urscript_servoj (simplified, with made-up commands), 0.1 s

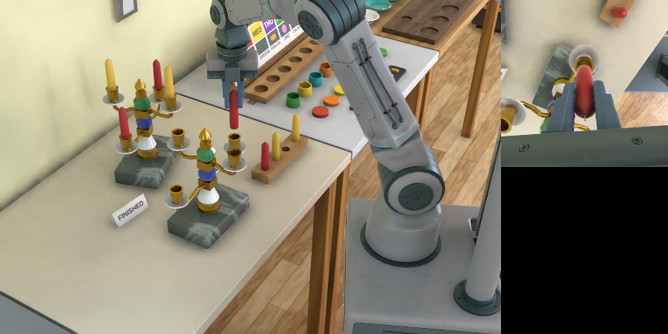R joints -7 24 -53 105 21 63 30, 439 -261 266, -1 0 -100, -99 -12 1, 18. Torso joints 591. Base. Camera 233 1152 1153, 9 -79 -60, -99 -11 -1
servoj([-0.1250, 0.4107, -0.9197, 1.8240, 0.3589, 1.0939, 0.5210])
rq_move(213)
set_torso([0.591])
set_base([0.000, 0.000, 0.0000])

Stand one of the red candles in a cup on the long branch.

servoj([-0.1310, 0.4088, -0.9179, 1.8326, 0.3594, 1.0888, 0.5253])
rq_move(224)
set_base([0.000, 0.000, -0.0002])
